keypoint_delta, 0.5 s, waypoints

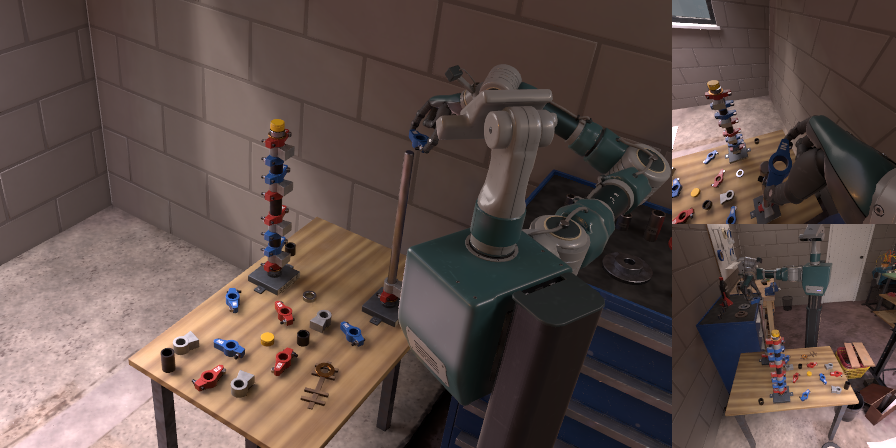R 237 752 1454, -48 87 -13, -28 -1 96, 50, tips 15 2 125, 14 91 125, 6 45 63, -10 42 56, -22 42 51. Base. Camera 1248, 4 57 82, 100 -6 0

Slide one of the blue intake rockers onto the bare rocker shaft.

R478512492496499515505500486t501525499i502475499m500500500r500499500l501499501 B500500500
